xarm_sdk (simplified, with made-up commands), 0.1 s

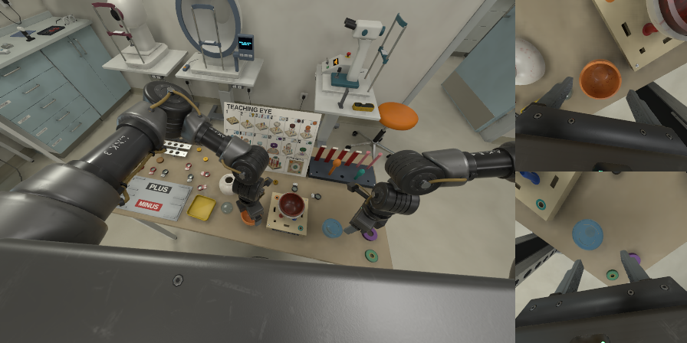R 320 -315 982, 0 0 -100, 75 -66 0, 68. L 351 48 939, 0 0 -100, -84 -55 0, 98. Base. Camera 120 5 1581, 54 4 -84, 7 -100 0
right.set_servo_cartesian([319.8, -315.0, 982.1, 180.0, -0.2, 48.4])
right.set_gripper_position(524)
left.set_servo_cartesian([351.4, 48.0, 939.3, -180.0, 0.1, -56.7])
left.set_gripper_position(757)
base.move(0.0, 0.0, 0.0)

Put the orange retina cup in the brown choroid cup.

right.set_servo_cartesian([319.9, -314.8, 982.2, 180.0, -0.2, 48.4])
left.set_servo_cartesian([352.1, 47.9, 934.7, -179.9, 0.0, -56.7])
